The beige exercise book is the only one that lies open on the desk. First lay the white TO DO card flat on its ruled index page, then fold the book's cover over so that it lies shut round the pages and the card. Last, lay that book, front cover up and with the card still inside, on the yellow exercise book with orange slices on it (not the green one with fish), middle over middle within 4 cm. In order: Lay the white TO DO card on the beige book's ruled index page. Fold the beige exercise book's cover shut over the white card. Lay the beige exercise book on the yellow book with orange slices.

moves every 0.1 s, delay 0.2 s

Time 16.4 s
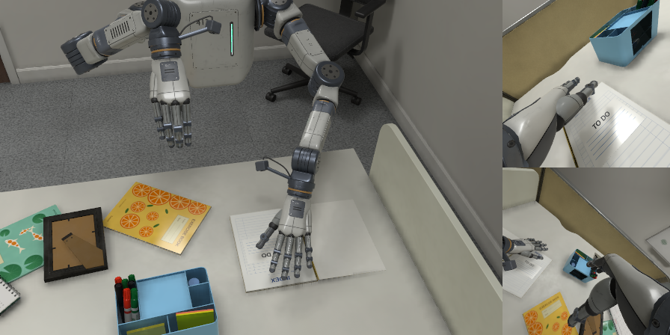C544 R466663452501600500519500402096t515488623i521606624m504606625r487607622l472604602e407649498 L523744433483598493509509599048t569412587i534356596m506343597r477352593l451377583e553683523

L501511496i500501501m500504504r500503504l501502503
L501516494i499503503m500505506r500505505l501504505
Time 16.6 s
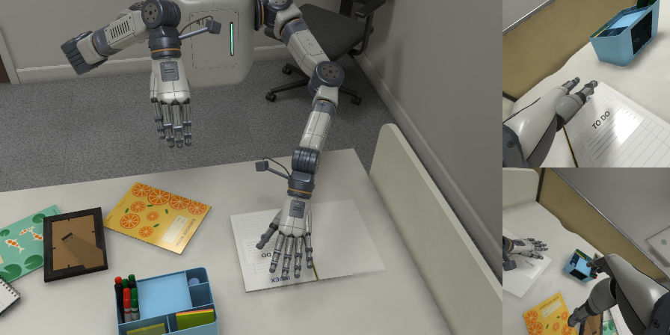C544 R466663452501600500519500402096t515488623i521606624m504606625r487607622l472604602e407649498 L523745433483598493509509599048t569412587i534356596m506343598r477352593l451377583e553683523

L500519494t496497499m500507508r500505506l501505505
L500519495t495497499i499506506m500509510r501506506l501505505
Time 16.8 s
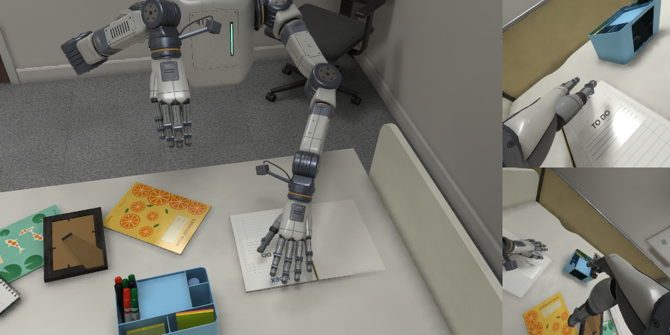C544 R466663452501600500519500402096t515488623i521606624m504606625r487607622l472604602e407649498 L523747432483598493509509599045t568411586i534357597m506346601r477354596l452378585e551684523

L501516497t495497499i499508508m500508508r501508508l501505505
L501512499t496498499i499508508m500508507r501507507l502506506
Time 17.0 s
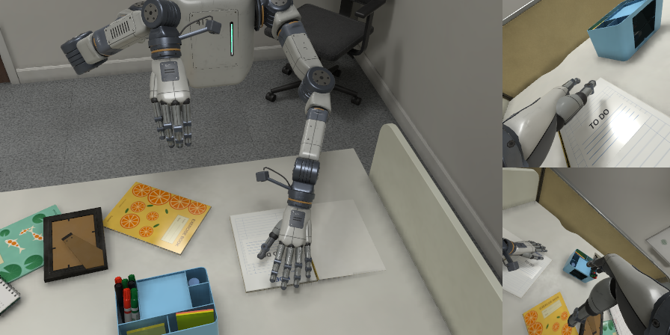C544 R466663452501600500519500402096t515488623i521606624m504606625r487607622l472604602e407649498 L523752431483598493509509599040t566410586i533359599m506350606r477358600l453382589e547686522

L500507501t497498499i499508507m500507506r501508507l501505505
L499502504i499506505m500507505r501507505l501504503
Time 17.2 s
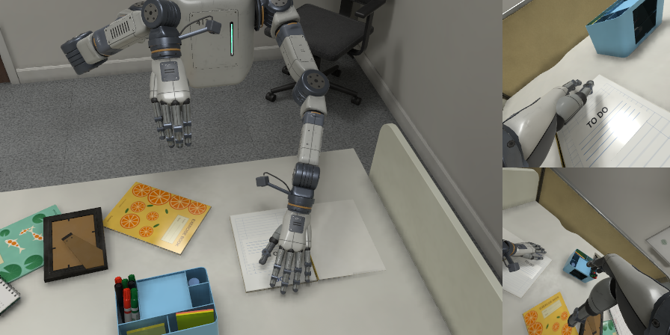C544 R466663452501600500519500402096t515488623i521606624m504606625r487607622l472604602e407649498 L523755431483598493509509599033t563408585i533364605m506356612r478363605l453385592e543688521

L499501510t505503502i500499499m500499499r500500499l499499499
L497502519t508505502
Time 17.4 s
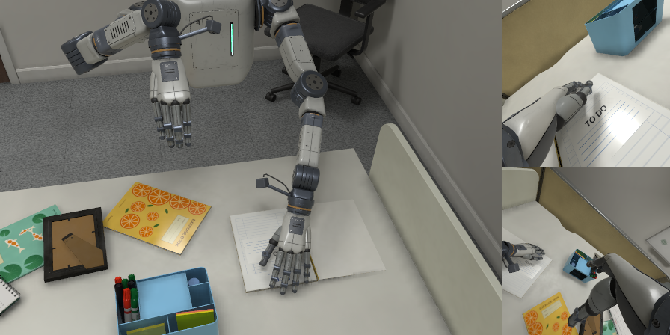C544 R466663452501600500519500402096t515488623i521606624m504606625r487607622l472604602e407649498 L523756431483598492509509599028t561407584i532369609m506359614r479367609l454389595e542689521

L495502527t507505502r500497498e533497516
L493501534501500500500m500499499
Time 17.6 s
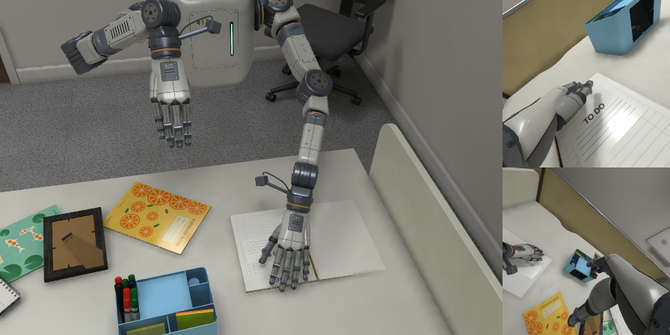C544 R466663452501600500519500402096t515488623i521606624m504606625r487607622l472604602e407649498 L523756433484598492509509599030t564408585i532369609m506358614r479367609l454388595e545689522

L492500538
L491500541m500501500r500501501
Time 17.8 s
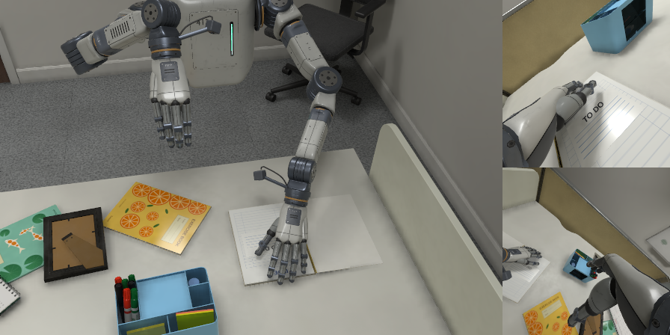C544 R466663452501600500519500402096t515488623i521606624m504606625r487607622l472604602e407649498 L521756440484598492509509599034t568411586i532367607m505357612r479365607l453387594e552688526

L491500540m500502501
L491500540
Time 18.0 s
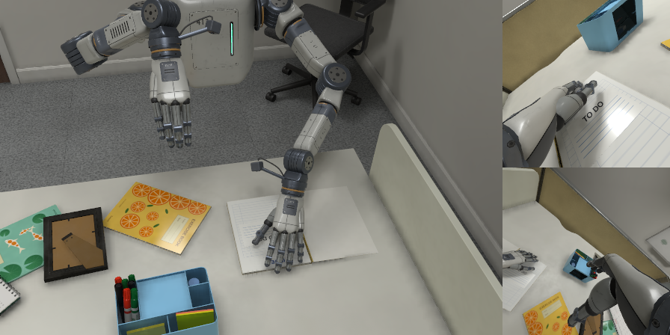C544 R466663452501600500519500402096t515488623i521606624m504606625r487607622l472604602e407649498 L520756448484598493509509599035t568412587i532367607m505356612r479365607l453387594e559689531

L491500540m500501501
L492500539r500502501e516503522
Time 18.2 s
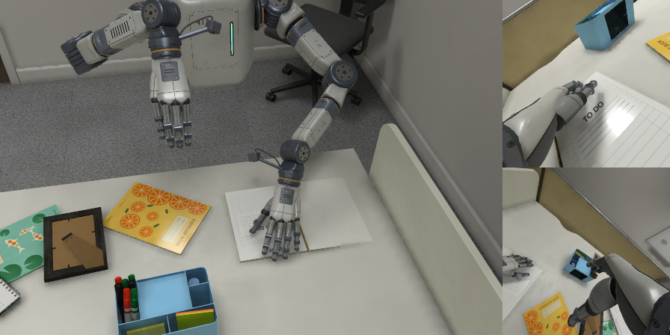C544 R466663452501600500519500402096t515488623i521606624m504606625r487607622l472604602e407649498 L518756457484598493509509599035t568412587i532367607m505357612r479365607l453387594e565690536

L491500540m500501502e514502522
L491500540500500500500e512503522
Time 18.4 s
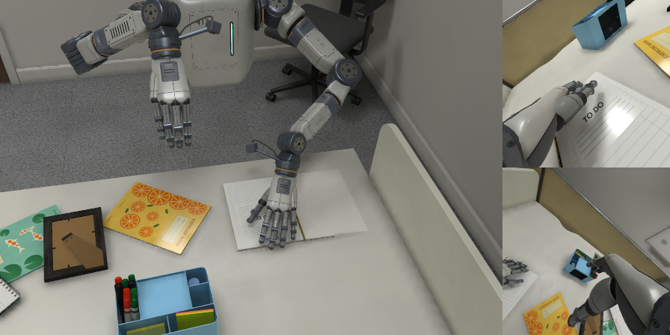C544 R466663452501600500519500402096t515488623i521606624m504606625r487607622l472604602e407649498 L516756466484598493509509599035t568412587i532367607m505357612r479365608l453387594e568692542

L492500540r500501501
L492501540m500501500
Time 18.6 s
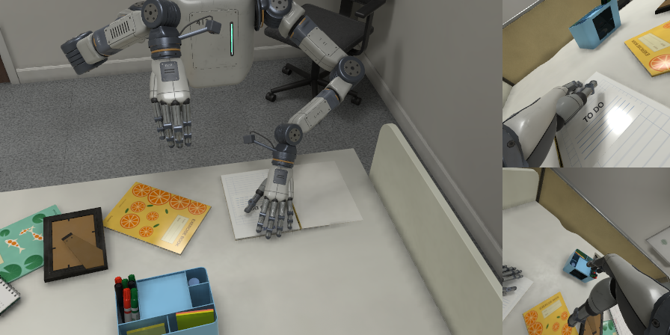C544 R466663452501600500519500402096t515488623i521606624m504606625r487607622l472604602e407649498 L515756474484598493509509599035t568412587i532367607m505357613r479367608l453387594e572692547

L492501538r500500501
L492501538r500499500
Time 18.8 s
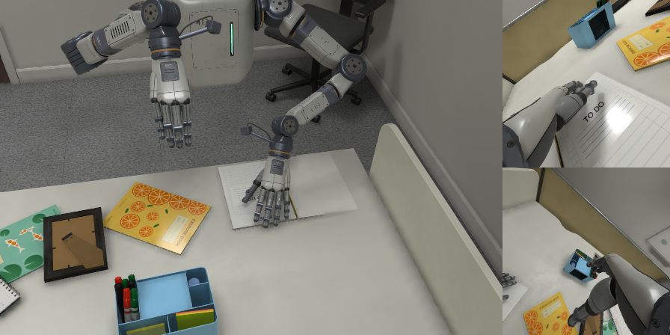C544 R466663452501600500519500402096t515488623i521606624m504606625r487607622l472604602e407649498 L513756483484598492509509599035t568412587i532367607m505357613r479367608l453387594e574693552

L493501533
L495500523
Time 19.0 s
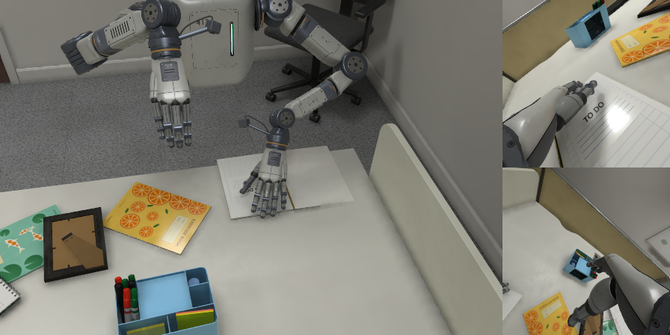C544 R466663452501600500519500402096t515488623i521606624m504606625r487607622l472604602e407649498 L511756491484598492509509599035t568412587i532367607m505358613r479366608l453387594e575694556

L497500514
hold
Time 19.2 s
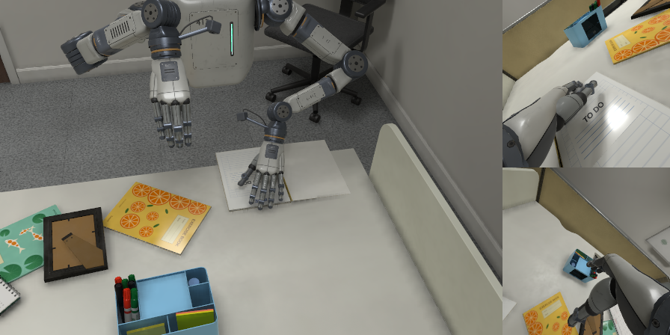C544 R466663452501600500519500402096t515488623i521606624m504606625r487607622l472604602e407649498 L510756498484598492509509599035t568412587i532367607m505358613r479365608l453387594e577695561

L500501502
hold
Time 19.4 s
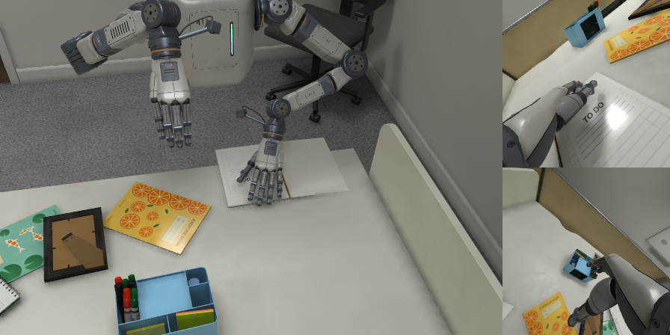C544 R466663452501600500519500402096t515488623i521606624m504606625r487607622l472604602e407649498 L509756500484598492509509599035t568412587i532367607m505358613r479365608l453387594e577695562

hold
Lr500501500
hold
L500501500
Lm501501501
L500501501
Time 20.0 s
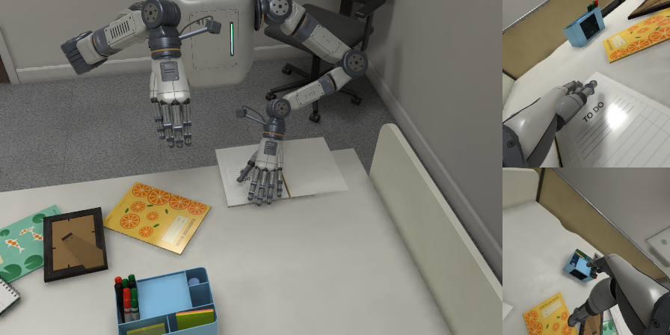C544 R466663452501600500519500402096t515488623i521606624m504606625r487607622l472604602e407649498 L509756500484598493509509599035t568412587i532367607m505357612r479366608l453387594e577695562

Lr500501501
Lm500501502
hold
R500498500 L500501500m500502502e500497498
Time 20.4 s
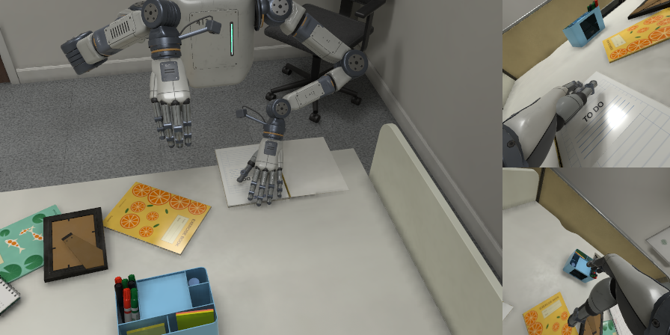C544 R466663452501600500519500402096t515488623i521606624m504606625r487607622l472604602e407649498 L509756501484598493509509599035t568412587i532367607m506357612r479366607l453387594e577695563

R500493500e500493500 Lm500502501e499494498
R500488500e500488500 Lm500503502r500502501e497492499
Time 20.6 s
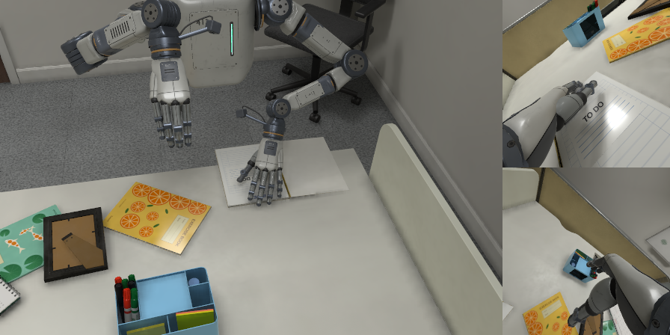C544 R466663452501600500519500402096t515488623i521606624m504606625r487607622l472604602e407649498 L509756501484598492509509599035t568412587i532367607m506356613r479366608l453387594e577695563

R500486500e500486500 Le496492501
R500487500e500487500 Le496492501
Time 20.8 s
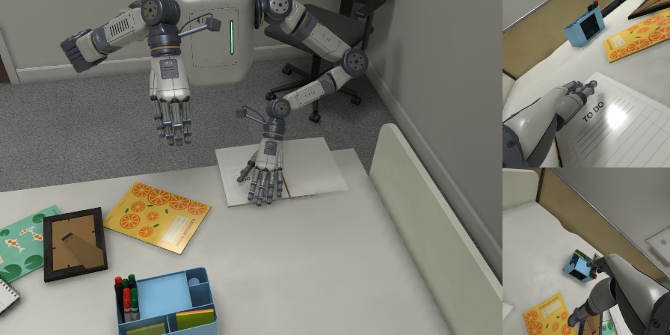C544 R466661452501600500519500402096t515488623i521606624m504606625r487607622l472604602e407648498 L509756501484598492509509599035t568412587i532367607m506357613r479366608l453387594e577694562

R500490500e500489500 Lr500501501e497493500
R500494500
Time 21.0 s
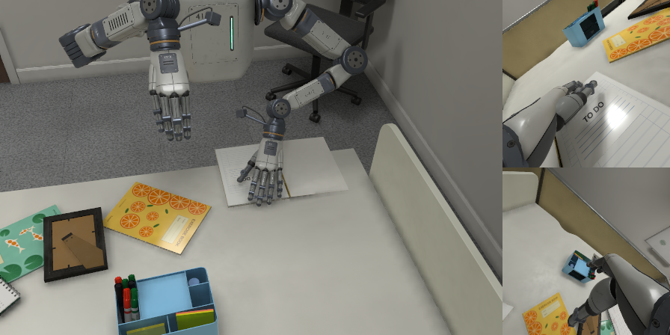C544 R466658452501600500519500402096t515488623i521606624m504606625r487607622l472604602e407645498 L510756501484598493509509599035t568412587i532367607m506357613r479366608l453387594e576692562

hold
hold
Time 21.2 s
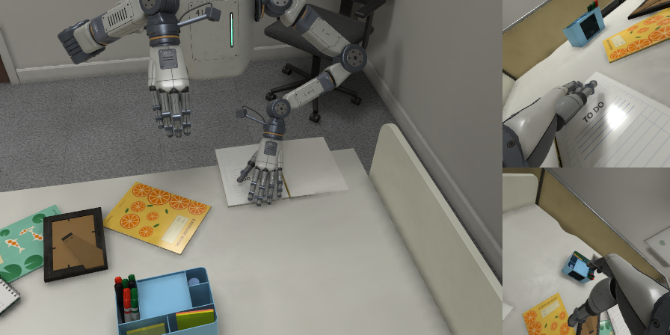C544 R466656452501600500519500402096t515488623i521606624m504606625r487607622l472604602e407642498 L509756501484598492509509599035t568412587i532367607m506357613r479366608l453387594e575691562

L500500500
Lm499503502
Lr500501502
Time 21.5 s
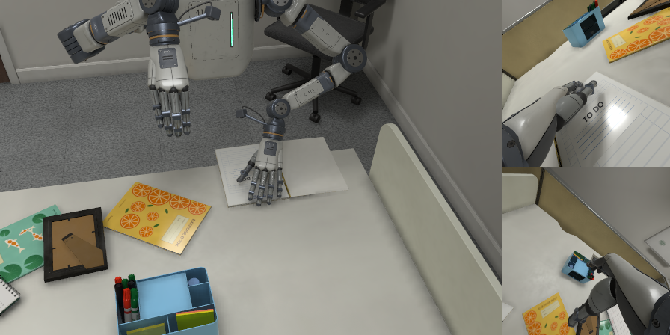C544 R466656452501600500519500402096t515488623i521606624m504606625r487607622l472604602e407642498 L509756501484598492509509599035t568412587i532367607m506357613r479366608l453387594e575691562

L500498500m499502501r500500501
L501493501m500502501
L503488503500499500500i500499499m500500499r500499499l500499499
L507484506499497500500m500498499
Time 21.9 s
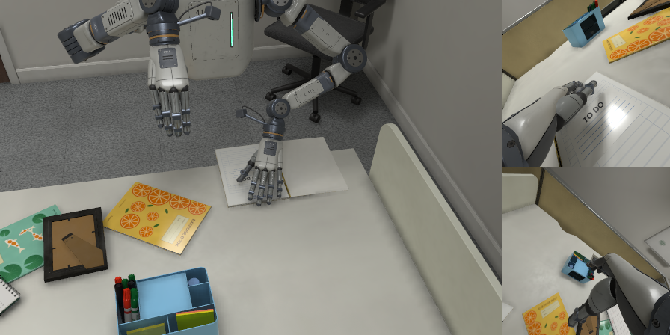C544 R466656452501600500519500402096t515488623i521606624m504606625r487607622l472604602e407642498 L509756501484598492509509599034t568412587i532367607m505358613r479366608l453387594e575690562

L514487514496494498500i501498498m500496497r500497497l500498498
L522495523492491496500
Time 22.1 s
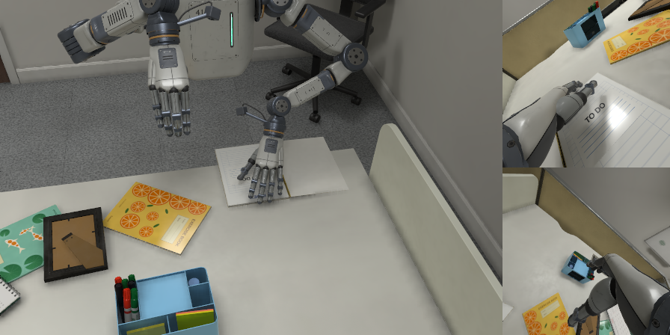C544 R466656452501600500519500402096t515488623i521606624m504606625r487607622l472604602e407642498 L510754501484598492508509599034t568412587i532367607m505359613r479366608l453387594e576689563

L527502529489490494500i501497498m500497497r500497497l499498498
L530506533488489494500
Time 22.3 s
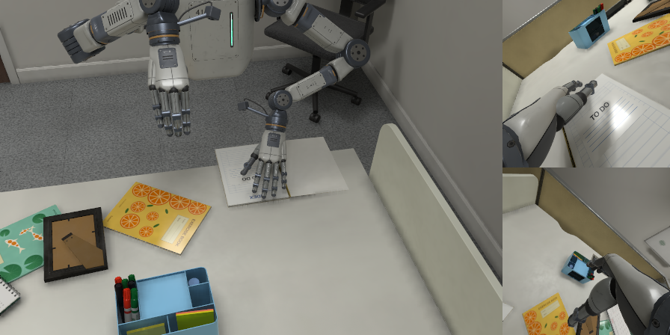C544 R466656452501600500519500402096t515488623i521606624m504606625r487607622l472604602e407642498 L513751504486598489504511599036t568412587i532366606m505356612r478364607l453386593e578688566

L531507535487488494500i500498498m500497498r500498498l499498498
L531508536487488493500
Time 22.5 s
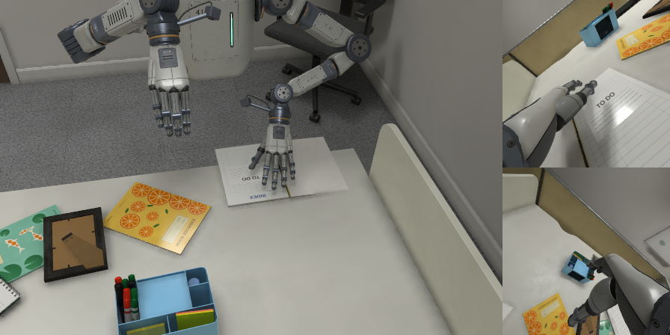C544 R466656452501600500519500402096t515488623i521606624m504606625r487607622l472604602e407642498 L519751510491598481498519598037t568412587i533364604m505355610r478363605l453385592e580687574

L527508537488490494500i500499498m500498499r500499499e500494520
L521508541490492495500i500499499l500499499
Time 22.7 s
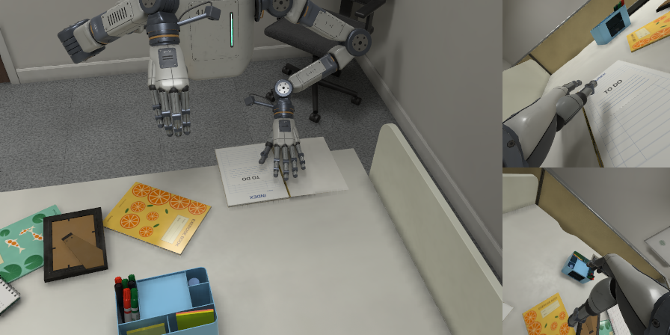C544 R466656452501600500519500402096t515488623i521606624m504606625r487607622l472604602e407642498 L526752517497596471490529595039t569412587i533363604m505353609r478361604l452384591e581685582

L514507545492495496500
L507507551495498498500
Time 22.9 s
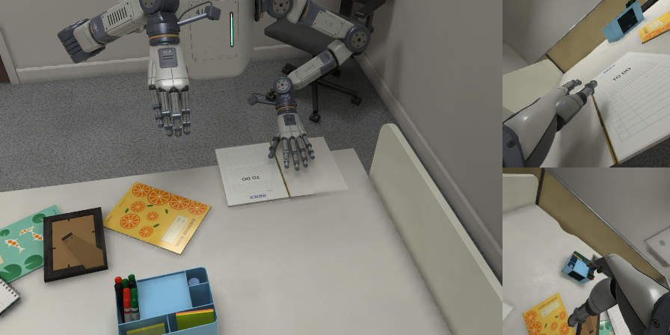C544 R466656452501600500519500402096t515488623i521606624m504606625r487607622l472604602e407641498 L532754525504592462484538591040t568412587i533362602m505351608r478361603l452383590e581684587

L502506553496500499500m500500499
L501506554496500499500
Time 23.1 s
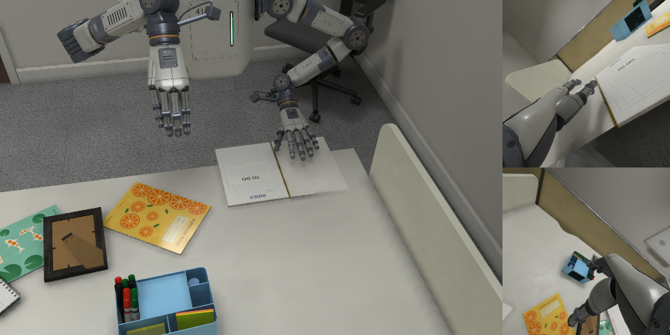C544 R466656452501600500519500402096t515488623i521606624m504606625r487607622l472604602e407641498 L536755534509590457482544588041t569412587i533361602m505351607r478361603l452383589e581683590

L501508553497500499500m500500499
L501509551497500499500
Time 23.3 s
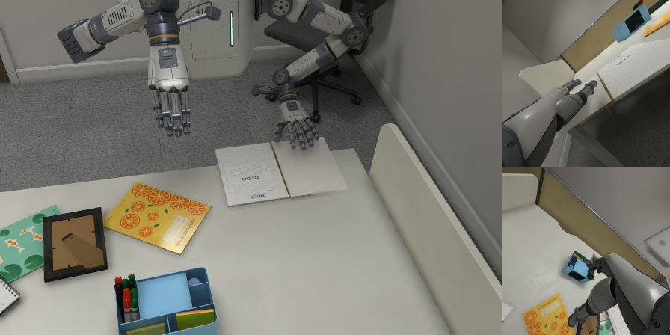C544 R466656452501600500519500402096t515488623i521606624m504606625r487607622l472604602e407641498 L536756546509588454482547586041t569412587i533362602m505351608r478361603l452382589e580683594

L502514545497500499500e488514511
L504523537497500499500
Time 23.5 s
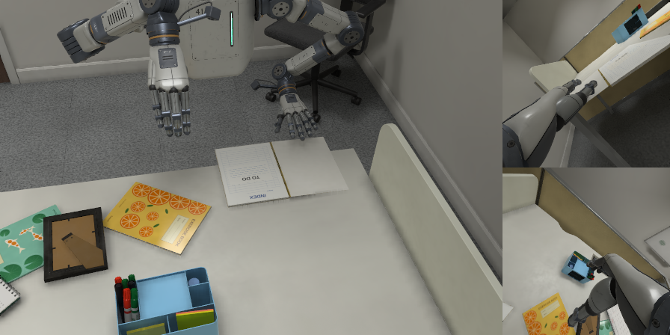C544 R466656452501600500519500402096t515488623i521606624m504606625r487607622l472604602e407641498 L537757557510587451482550585039t569412587i533362602m505354610r478361603l452382589e578684598

L506529521497499499500
L507532507498499499500
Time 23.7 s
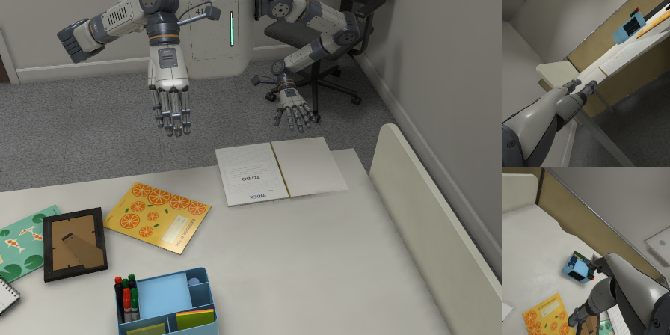C544 R466656452501600500519500402096t515488623i521606624m504606625r487607622l472604602e407641498 L537760568510585449482552584039t569412587i533362602m505354611r478361603l452382589e576687601

L507529493
L508521481
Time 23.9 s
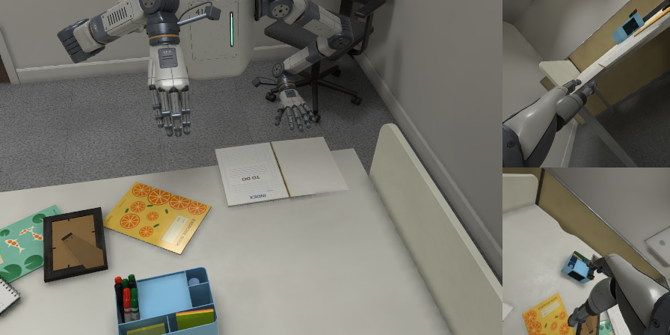C544 R466656452501600500519500402096t515488623i521606624m504606625r487607622l472604602e407642498 L539766573511584447482555582039t569412587i533362602m505354611r478361603l452382589e572691602

L508509475
L506496474
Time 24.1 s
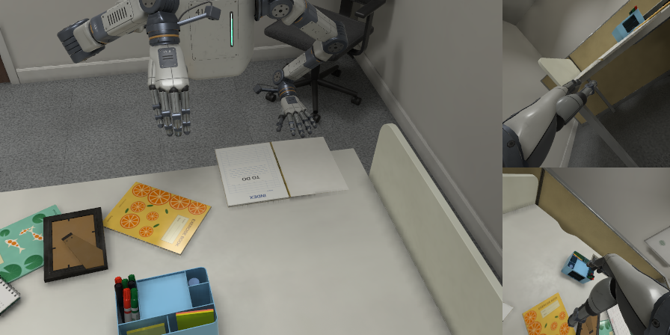C544 R466656452501600500519500402096t515488623i521606624m504606625r487607622l472604602e407641498 L540772572511583446482556581039t569412587i533362602m505354611r478361603l452382589e569695602

L504484479
L501474486
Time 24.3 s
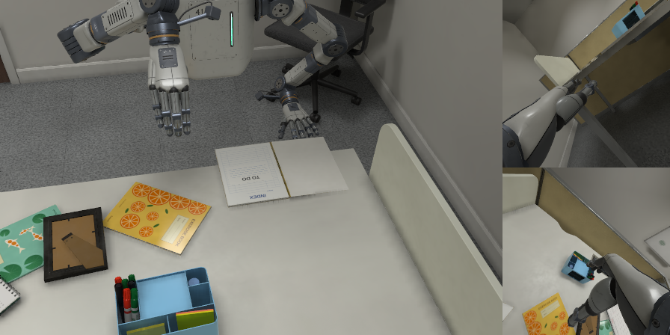C544 R466656452501600500519500402096t515488623i521606624m504606625r487607622l472604602e407641498 L542775567512583446482555581039t569412587i533362602m505354611r478361603l452382589e569696600

L497468490
L493466492501500500500
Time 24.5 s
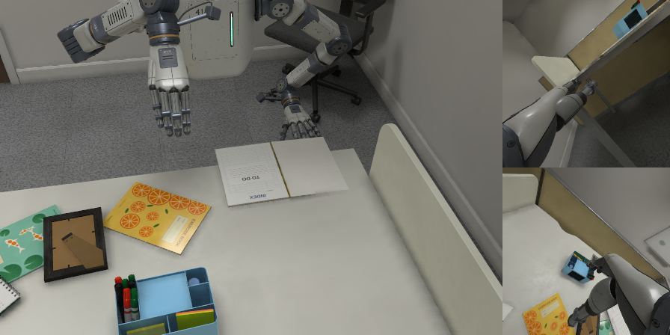C544 R466656452501600500519500402096t515488623i521606624m504606625r487607622l472604602e407641498 L543772562512584446482555582039t569412587i533362602m505354611r478361603l452382589e572693599

L488467491
L484469489501501501500
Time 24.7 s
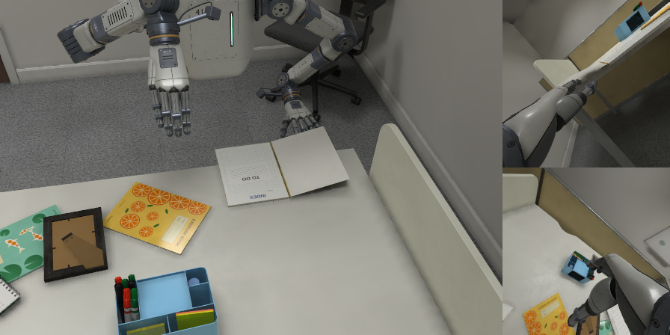C544 R466656452501600500519500402096t515488623i521606624m504606625r487607622l472604602e407642498 L542765560512584447482555582039t569412587i533362602m505354611r478361603l452382589e576688598

L482473486501501501500
L482479482501500500500
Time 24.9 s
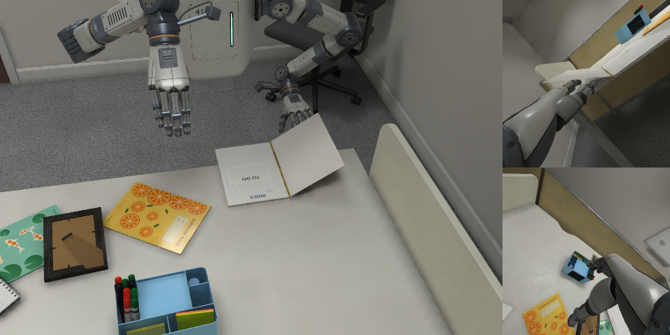C544 R466656452501600500519500402096t515488623i521606624m504606625r487607622l472604602e407642498 L540758558512584448482554583039t569412587i533362602m505354611r478361603l452382589e578685598

L481483478e498507493
L480487476500500499500
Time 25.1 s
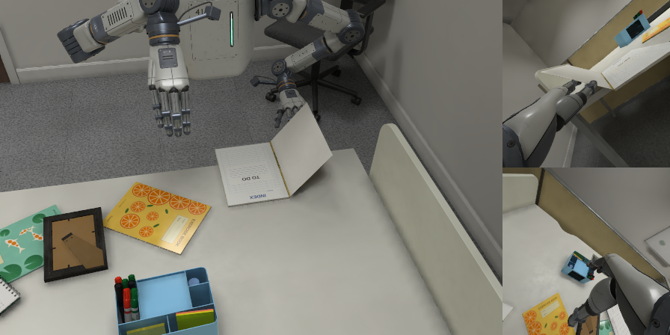C544 R466656452501600500519500402096t515488623i521606624m504606625r487607622l472604602e407642498 L536752555511585449483552583039t569412587i533362602m505354611r478361603l452382589e579683598

L477491479500500497500
L473495484501500495500
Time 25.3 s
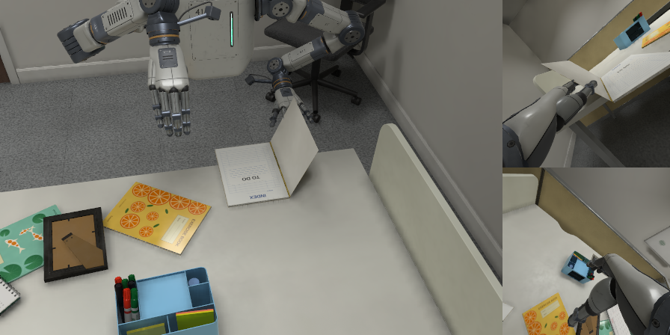C544 R466656452501600500519500402096t515488623i521606624m504606625r487607622l472604602e407641498 L532748550511585449482552584039t569412587i533362602m505354611r478361603l452382589e579684596

L469500489502500492500
L466507492502500491500
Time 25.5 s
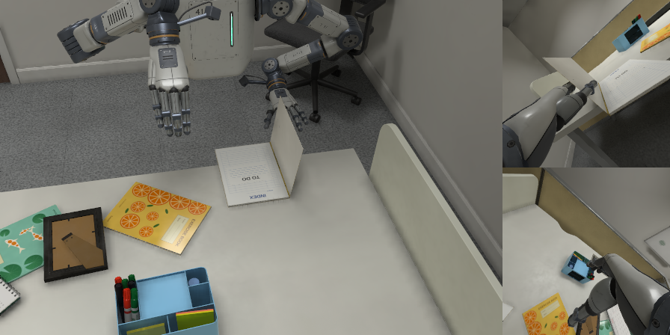C544 R466656452501600500519500402096t515488623i521606624m504606625r487607622l472604602e407641498 L527746545513585449484552584039t569412587i533362602m505354611r478361603l452382589e577688595

L468513494502500491500
L472518495502500492500
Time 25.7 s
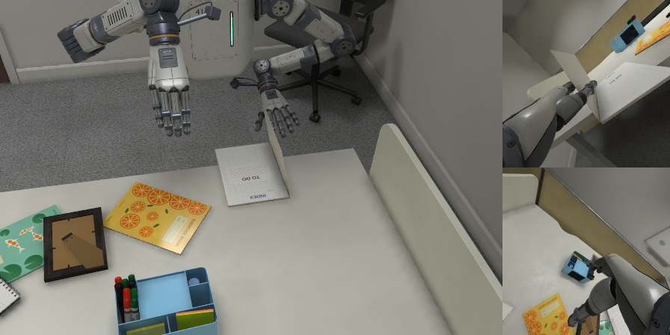C544 R466656452501600500519500402096t515488623i521606624m504606625r487607622l472604602e407641498 L520746543518585451486552584039t569412587i533362602m505354611r478361603l452382589e572694595

L477519498501500494500
L480519501501501495500
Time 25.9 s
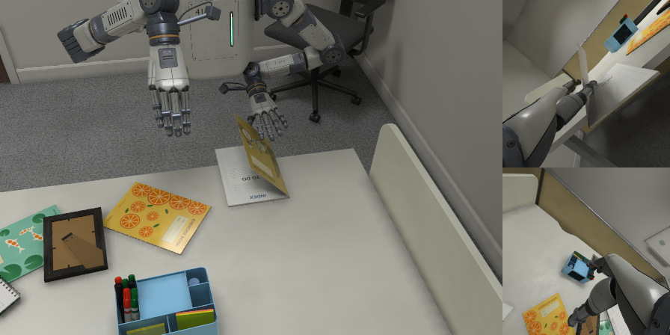C544 R466656452501600500519500402096t515488623i521606624m504606625r487607622l472604602e407641498 L513748542524584452490551585039t569412587i533362602m505354611r478361603l452382589e565702595

L484515508500501497500e482511499
L489510517499501499500e488506504
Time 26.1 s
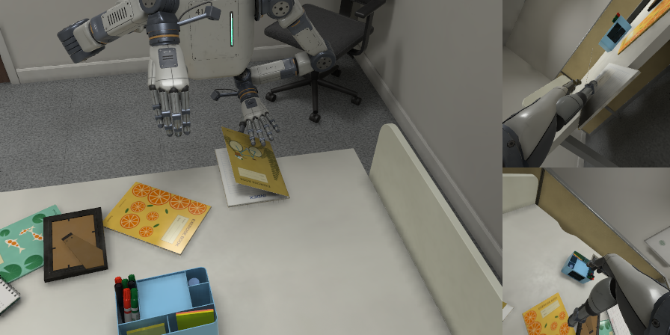C544 R466656452501600500519500402096t515488623i521606624m504606625r487607622l472604602e407641498 L508753541528583453492551586039t569412587i533362602m505354611r478361603l452382589e558707595

L495506526496501501500e494501510
L502505532493501503500e500496513
